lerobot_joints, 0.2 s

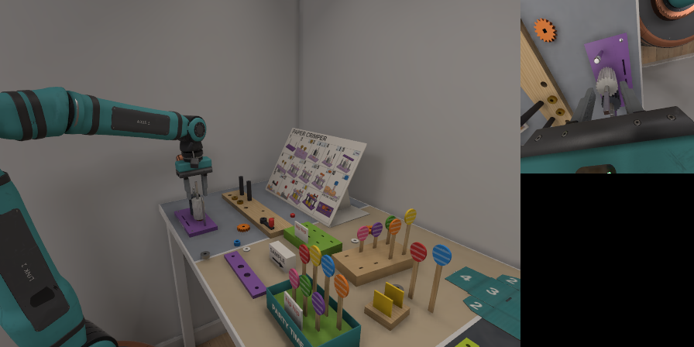R joints -9 -13 118 0 75 -61, 508 71 911, 1 0 -100, -94 34 0, 45. Base. Camera -48 -721 1281, 71 63 -31, 66 -75 -4
{"j1.pos": -8.9, "j2.pos": -13.3, "j3.pos": 117.8, "j4.pos": 0.1, "j5.pos": 75.1, "j6.pos": -61.4, "grip.pos": 41, "forward.pos": 0.0, "left.pos": 0.0, "turn_left.pos": 0.0}

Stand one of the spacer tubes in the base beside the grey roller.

{"j1.pos": -8.9, "j2.pos": -13.8, "j3.pos": 113.1, "j4.pos": 0.1, "j5.pos": 80.2, "j6.pos": -61.4, "grip.pos": 41, "forward.pos": 0.0, "left.pos": 0.0, "turn_left.pos": 0.0}
